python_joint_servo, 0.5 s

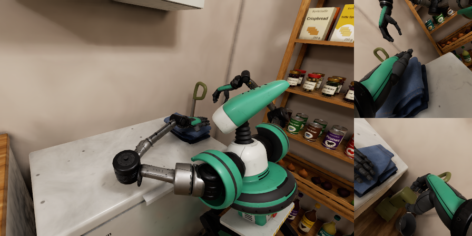R joints 132 78 -63 115 -83 93 -154, 482 -289 1042, 6 1 -100, 97 25 6, 46, tips 14 16 124, 21 77 126, 4 78 126, -12 78 122, -27 80 109. L joints 110 48 -75 125 103 -40 -6, 435 -67 908, 5 -42 -91, -13 90 -42, 27, tips 54 -104 75, 28 -139 102, 4 -153 103, -18 -145 98, -40 -120 88. Torso joints 82. Base. Camera -137 620 1420, 67 -60 -44, -64 -77 8
right.servo_j([2.301, 1.358, -1.103, 2.014, -1.449, 1.628, -2.693])
right.gripper.move(0.046)
right.move_thumb(0.014, 0.016, 0.124)
right.move_index(0.021, 0.077, 0.126)
right.move_middle(0.004, 0.078, 0.126)
right.move_ring(-0.012, 0.078, 0.122)
right.move_little(-0.027, 0.080, 0.109)
left.servo_j([1.915, 0.831, -1.316, 2.184, 1.790, -0.696, -0.101])
left.gripper.move(0.027)
left.move_thumb(0.054, -0.104, 0.075)
left.move_index(0.028, -0.139, 0.102)
left.move_middle(0.004, -0.153, 0.103)
left.move_ring(-0.018, -0.145, 0.098)
left.move_little(-0.040, -0.120, 0.088)
torso.move(0.082)
base.move(0.000, 0.000, 0.000)

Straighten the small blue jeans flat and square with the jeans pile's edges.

right.servo_j([2.298, 1.360, -1.105, 2.016, -1.450, 1.625, -2.693])
right.move_thumb(0.015, 0.016, 0.124)
right.move_middle(0.004, 0.077, 0.126)
right.move_ring(-0.012, 0.077, 0.122)
left.servo_j([2.056, 0.771, -1.249, 2.157, 1.842, -0.812, 0.044])
left.gripper.move(0.030)
left.move_thumb(0.056, -0.104, 0.075)
left.move_index(0.026, -0.143, 0.097)
left.move_middle(0.004, -0.153, 0.102)
left.move_ring(-0.018, -0.144, 0.098)
left.move_little(-0.040, -0.124, 0.083)
